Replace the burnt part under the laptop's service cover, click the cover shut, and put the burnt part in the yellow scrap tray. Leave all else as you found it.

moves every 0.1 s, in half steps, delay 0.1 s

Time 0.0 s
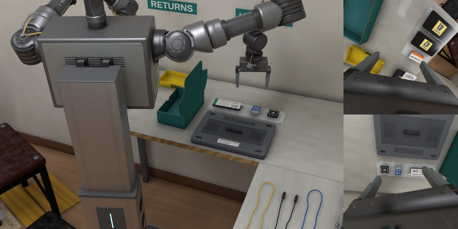C537 R571761639500600500401500511110e588656592 L447761690500600500401500511110e404647674

hold
L500488500
L500470500e483488503
L498446499e476472500
L498428499
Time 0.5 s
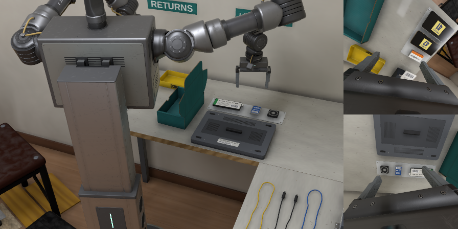C537 R572762639500600500401500511110e588655593 L447756690500600500401500511110e402644674

R498498499 L498420499
L501422498
L501434498
L500444500
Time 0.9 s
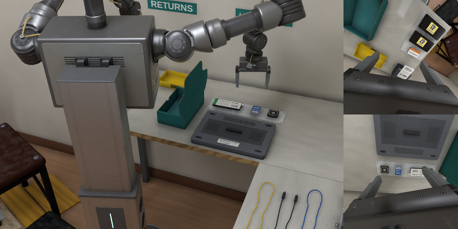C537 R571761639500600500401500511110e588655593 L447741690500600500401500511110e399633670

L499462502
hold
L500496500
hold
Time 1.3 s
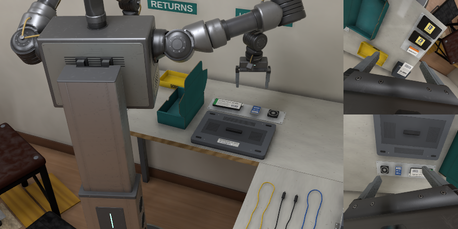C537 R571761639500600500401500511110e588655592 L447736690500600500401500511110e398630669

hold
B500500499
B500500494
B500500486
B500500475
B500500464
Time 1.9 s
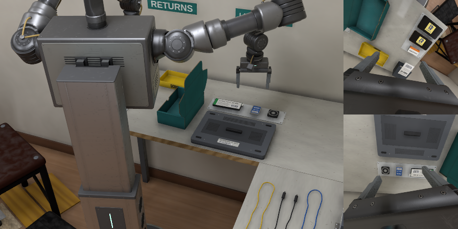C537 R573761636500600500401500513110e589655587 L450737690500600500401500513110e401630670

R502500496 B500500455
R503500495 L503498497 B500500446
R502500496 B500500439
B500500433
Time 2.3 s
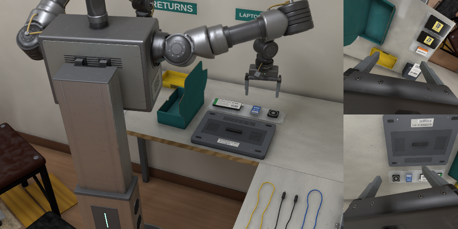C537 R581761615500600500404500526110e590656563 L467736686500600500404500526110e417630673

B500500426
R499500497 L501500498 B500500422
B500500417
B500500416
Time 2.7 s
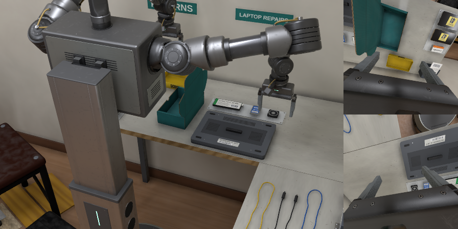C537 R588761577500600500413500549110e585656527 L495737673500600500413500549110e441630673

B500500416
B500500415
B500500416
B500500419
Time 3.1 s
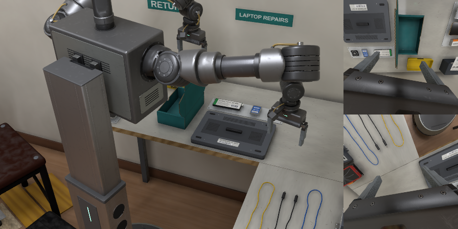C537 R586762543500600500425500566110e570656491 L516736657500600500425500567110e466630667

B500500423
B500500428
B500500435
R499498502 B500500443
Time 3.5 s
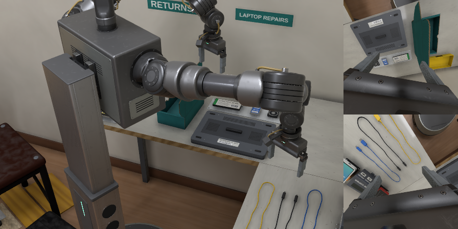C537 R577762510500600500441500581110e551656463 L533736636500600500442500581110e486630658

L498500504 B500500451
R500498504 B500500459
L498500504 B500500468
B500500479
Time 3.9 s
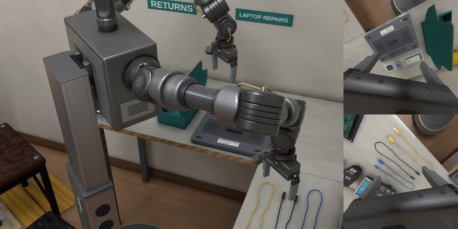C537 R568761490500600500453500588110e538656450 L541736622500600500453500588110e496630650

L498500504 B500500489
R501498503
hold
hold
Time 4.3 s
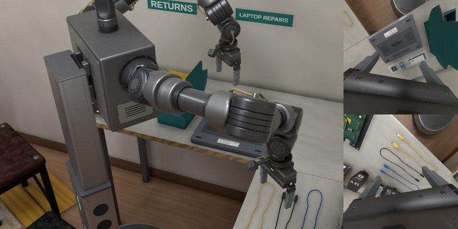C537 R566761487500600500456500590110e535655448 L542736619500600500456500590110e498630649

R499500502
hold
hold
hold
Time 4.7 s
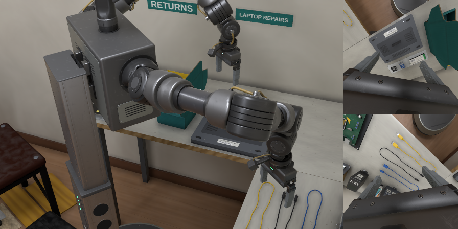C537 R566761487500600500456500590110e536655448 L542736619500600500456500590110e498630649

L499500502
hold
R500500500
hold
hold
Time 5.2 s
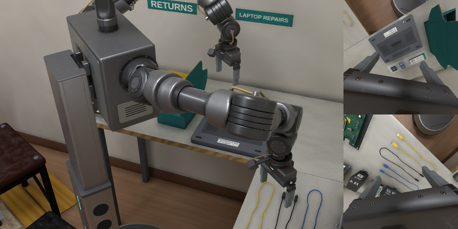C537 R566761487500600500456500590110e536655448 L542737619500600500456500590110e498630649

hold
R497500501502498501500
R496500500504496500500
R494502499504496500500e484508482
R492502498507496499500e483510484
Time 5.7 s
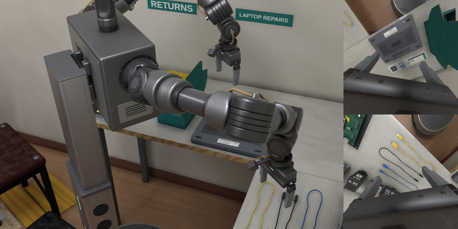C537 R566762487500600502454498589110e534657446 L542737619500600500456500590110e498630649

R489504499509494500500e482510483
R489506504511492501500e479516479
R488510508513490500500e477522478
R488510512516488499500e475526478
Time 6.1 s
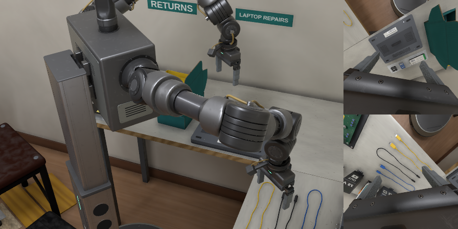C537 R564763487500600509450492586110e530660442 L542737619500600500456500590110e498630649

R487512518516484499500e476532476
R484514526519482498500e477540478
R482518534521480498500e479546479
R484518545523478497500e481548480
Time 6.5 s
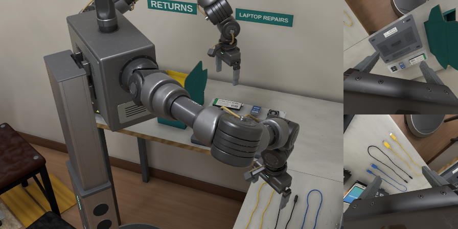C537 R561766492499598521440482578110e525667438 L542736619500600500456500590110e498630649

R484518554524476496500e484556486
R485516566528472493500e487560490 Le500500500
R486516577530468492500
R486512588531466490500
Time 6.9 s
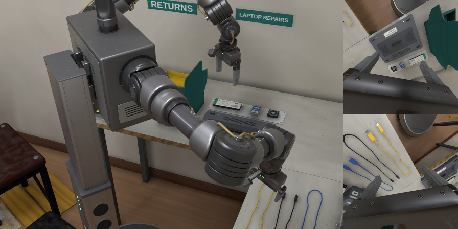C537 R558769504497592538426472561110e523678436 L542736619500600500456500590110e498630649

R484510596529464489500e512570512
R484508603529462489500e519568520
R484506612529460489500e529566529
R478506615527458488500e537568539
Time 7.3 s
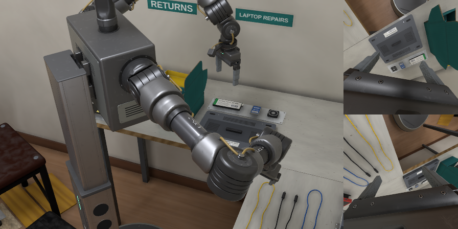C537 R555771524491583555411469534110e526692439 L542736619500600500456500590110e498630649

R474504618523458488500e546560548
R469502616520458489500e551556556
R468500613516458490500e560546567
R464500607511456490500e566534577
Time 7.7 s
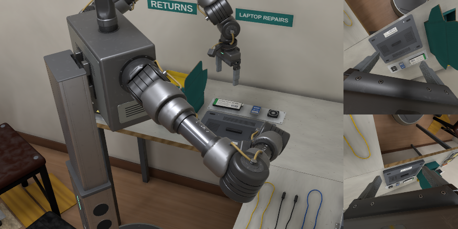C537 R549772547480576562404473502110e536703450 L542737619500600500456500590110e498630649

R465498601506454487500e571522585
R466496592503452484500e572510592
R470494581499450482500e570498596
R475494568498452481500e568480597
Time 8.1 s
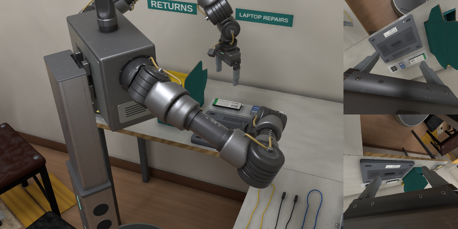C537 R542771565468577556406483470110e550706468 L542737619500600500456500590110e498630649

R480492557495452478500e565466598
R486492544491454476500e559456597
R494492532488454473500e552444592
R505492522487458472500e544436591
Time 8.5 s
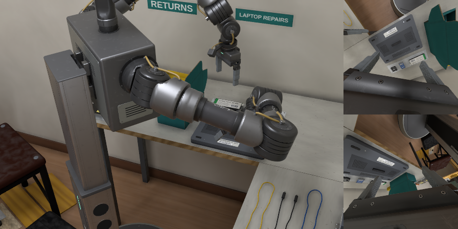C537 R540770575465585541419495442110e562698486 L542737619500600500456500590110e498630649

R514490513487460472500e537432587
R522488506484464473500e530424580
R527488499484466473500e522426576
R533486495482470472500e516426571
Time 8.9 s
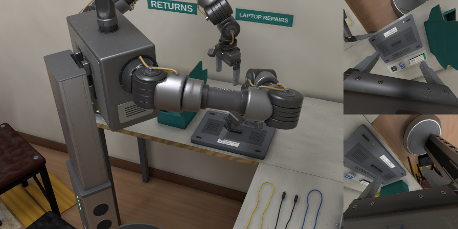C537 R544768576474594524436502423110e568684502 L542737619500600500456500590110e498630649

R537484491483474475500e509430561 Le500502500
R538482489483476475500e506432553
R539478487484480477500e501438547
R534480487485482480500e498446543
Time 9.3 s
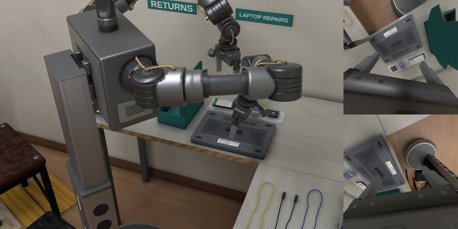C537 R551764574488599509450502413110e569670513 L542736619500600500456500590110e498630649

R532482488488486483500e496454533
R529482489491488485500e494462528
R525486489492492488500e494470522
R515490491493494490500e496478518
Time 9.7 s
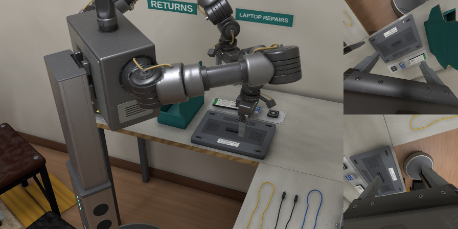C537 R557761572498600502458501409110e568663518 L542737619500600500456500590110e498630649

R511492496
hold
hold
hold
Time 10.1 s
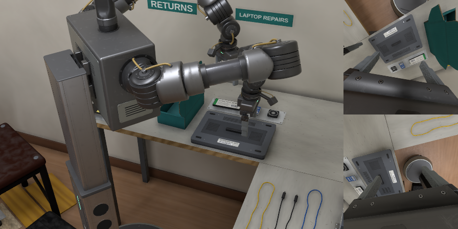C537 R558760571500600500459500409110e568661519 L542737619500600500456500590110e498630649

R498500499500500500460 L497518507500478504460
R497500501500500500460 L493538515500456509460
R499500502500500500460 L493554521499442511460
R501500503500500500460 L494556523499440511460
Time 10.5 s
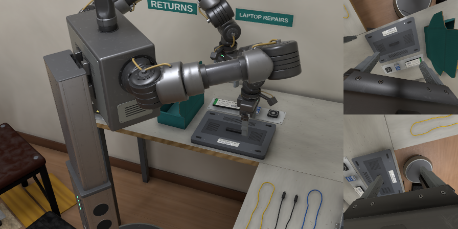C537 R558760571500600500459500409087e568661519 L541742621495600499436497577093e501636652

R502500501500500500460 L494558523499438511460
R499500502500500500467 L493558521499438513460e517568534
R496510514 L491556520500438513460e515576540
R493520530 L491554520500438513460
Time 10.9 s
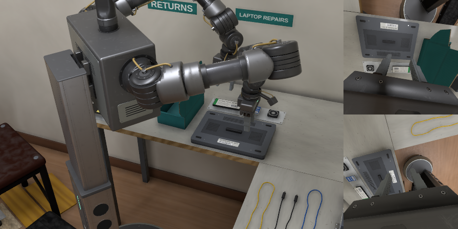C537 R558761572500600500459500409040e568662520 L540754626488599495410491544035e504649659

R491534549 L493556521501438512465
R490542561 L494556523499438511500
R487552571 L493556521499438511500
R486556577 L494556522499438511500
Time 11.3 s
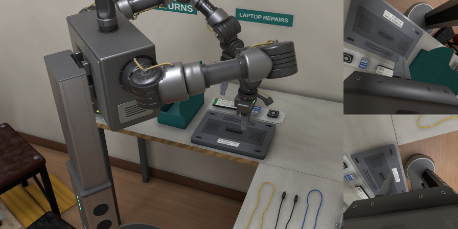C537 R556769583500600500459500409040e568668532 L539765630483598489401483502000e505662666

R485558581e484542587 L493556519499438511500
R486556579 L495556520499438513500
R486556577 L495554520500438513500
R486554573500500500500 L495556520501438512500
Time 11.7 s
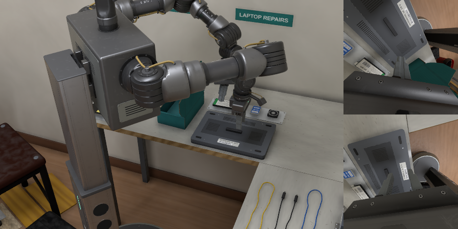C537 R553782601500600500459500409040e564677549 L538777634481596480413474457000e504674671

R489548567 L496554518501438512500
R490542559 L496556518499438511500
R490536550 L496556518499438511500
R492530541 L495554520499440511500
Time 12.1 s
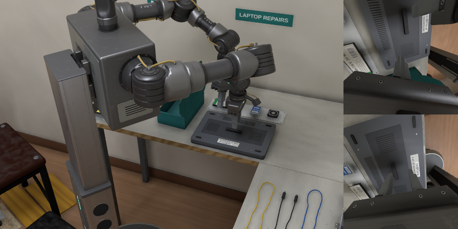C537 R551790612500600500459499409040e558685561 L537788638483595473441468426000e501687677

R494522532 L497544516500450509500
R496516522 L499534513499460506500
R497508512 L499520506500476504500
R498502504
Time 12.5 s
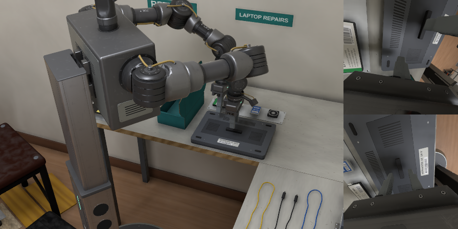C537 R550793616500600500459500409040e555689566 L537794640486594469461466414000e497694681

hold
L501500498
hold
L500500500
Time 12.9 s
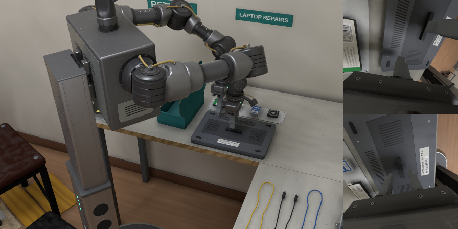C537 R550793616500600500459500409040e555689566 L537794640486594469462466414000e497695680

R500508500 L500506500
R503522499 L500518500
R503536499 L501526498
R503538499 L503528499
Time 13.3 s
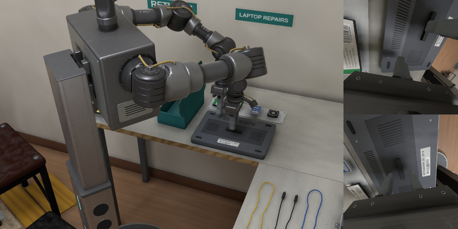C537 R551797616500600500459500409040e554691566 L537797640486594469462466414000e498697679

R503532499 L502524501
R500524500 L499520502501500498500
R500516500 L502512501
L500506500
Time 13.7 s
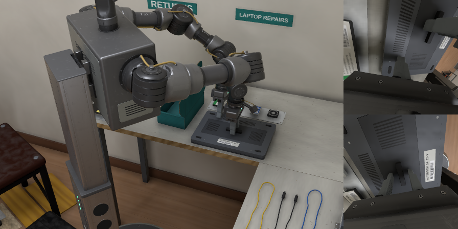C537 R551802616500600500459500409040e553695567 L537801640486594469461466414000e498699678

hold
hold
hold
R500500500500500500460 L500502500
L500506500
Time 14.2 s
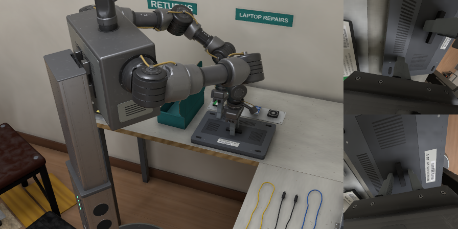C537 R551802616500600500459500409040e553696567 L537802640486594469461466414000e498700678

L500510500
L500514500
L500518500
L500520500
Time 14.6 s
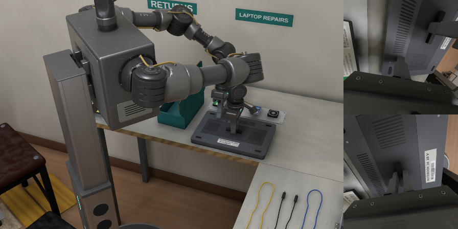C537 R551802616500600500459500409013e553696567 L537802640486594469461466414000e498700677

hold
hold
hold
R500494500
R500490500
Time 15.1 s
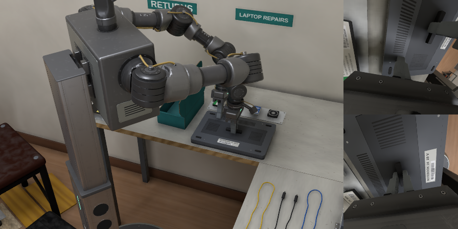C537 R551802616500600500459500409013e553696567 L537802640486594469462466414000e498700677

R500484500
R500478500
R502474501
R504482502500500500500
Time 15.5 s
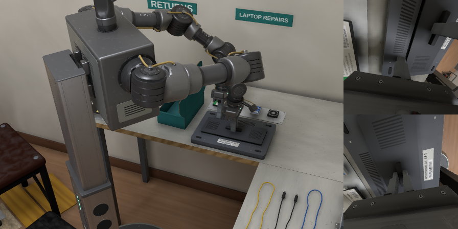C537 R550799615500600500459500409013e554694566 L537802640486594469461466414000e498700677

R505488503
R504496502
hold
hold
